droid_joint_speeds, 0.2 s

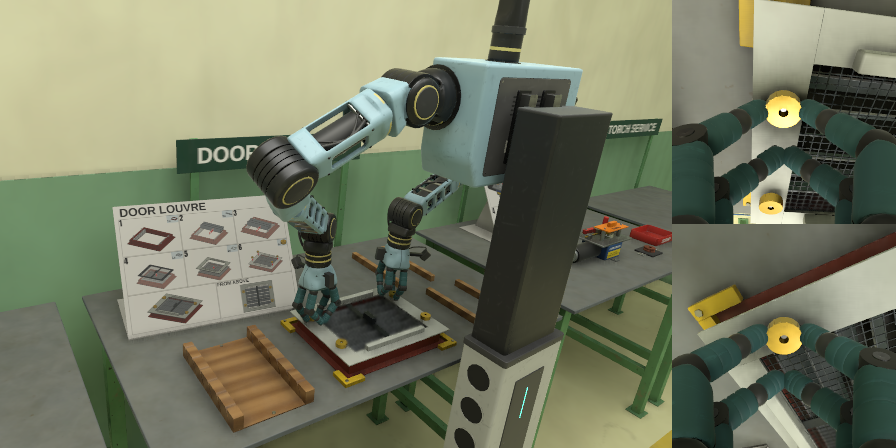R joints 46 9 -109 95 39 -70 -53, 235 50 58, 3 7 -100, -90 43 0, 18, tips 19 -17 130, 19 17 131, -19 6 127, -19 -6 127. L joints 1 69 -59 118 41 -61 147, 219 287 60, -9 -1 -100, 6 -100 0, 18, tips 19 17 131, 19 -18 131, -19 -6 127, -19 6 127. Torso joints 894. Base. Camera -606 924 685, 73 -59 -35, -60 -79 9

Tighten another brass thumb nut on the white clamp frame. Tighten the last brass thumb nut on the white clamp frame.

[-0.37, 0.10, 0.38, 0.00, -0.35, -0.30, 1.45, 0.97, 0.000, 0.008, -0.001, 0.000, -0.005, -0.005, 0.000, 0.000, 0.000, 0.000, 0.000, 0.000, 0.23, 0.05, -0.27, 0.01, -0.18, -0.05, -1.81, 0.97, 0.000, 0.005, 0.000, 0.000, -0.016, 0.009, 0.000, -0.010, 0.006, 0.000, 0.010, 0.006, 0.000, 0.000, 0.000, 0.00]
